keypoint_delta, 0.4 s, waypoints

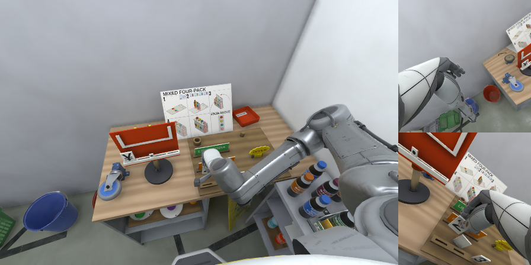R 35 622 356, -3 99 14, -21 -14 97, 0, tips 17 43 134, 25 60 135, 6 57 135, -11 54 132. L -593 194 168, 0 100 0, 21 0 -98, 104, tips 9 10 133, 25 -112 135, 7 -113 135, -11 -113 131. Base. Head -12 48. Camera 1608, 0 75 67, 100 0 0

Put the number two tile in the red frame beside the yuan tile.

R367439481507497525503493524t501516494i498492497m500496498r500497498 L500500500499501500499500500 B500500500
